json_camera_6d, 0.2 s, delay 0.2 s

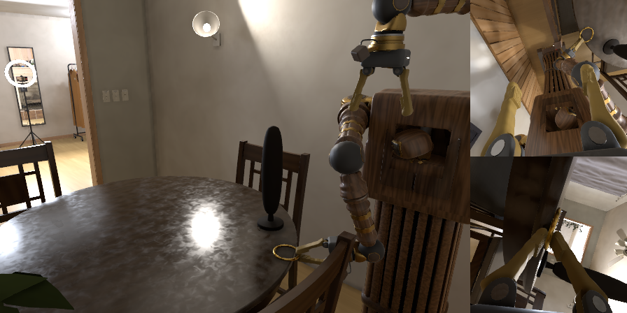R 207 308 993, -96 14 25, -20 -95 -23, 7. L 319 -108 697, 1 96 27, -71 -19 67, 100. Camera 575, 0 -96 -27
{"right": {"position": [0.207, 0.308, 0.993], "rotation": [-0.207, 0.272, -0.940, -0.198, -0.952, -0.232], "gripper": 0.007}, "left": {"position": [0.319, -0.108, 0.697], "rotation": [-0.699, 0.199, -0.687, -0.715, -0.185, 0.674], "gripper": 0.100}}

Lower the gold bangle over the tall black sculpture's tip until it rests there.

{"right": {"position": [0.207, 0.293, 0.989], "rotation": [-0.227, 0.272, -0.935, -0.198, -0.953, -0.229], "gripper": 0.001}, "left": {"position": [0.319, -0.108, 0.697], "rotation": [-0.699, 0.198, -0.687, -0.715, -0.186, 0.674], "gripper": 0.100}}
